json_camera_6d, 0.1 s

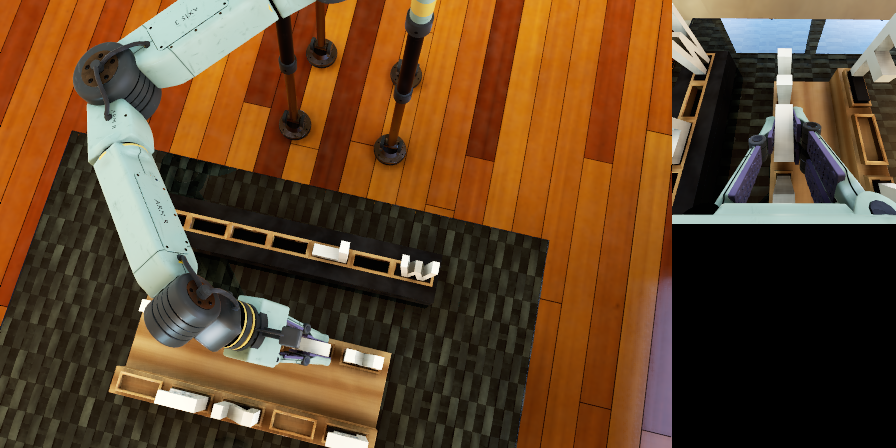R -32 184 913, 62 33 71, -23 95 -23, 18. Base. Camera 1745, 1 -24 -97
{"arm": {"position": [-0.032, 0.184, 0.913], "rotation": [0.748, 0.018, -0.664, -0.229, 0.945, -0.233], "gripper": 0.018}, "base": [0.000, 0.000, 0.000]}

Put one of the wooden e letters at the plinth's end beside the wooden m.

{"arm": {"position": [-0.032, 0.183, 0.911], "rotation": [0.746, 0.028, -0.665, -0.242, 0.942, -0.232], "gripper": 0.000}, "base": [0.000, 0.000, 0.000]}
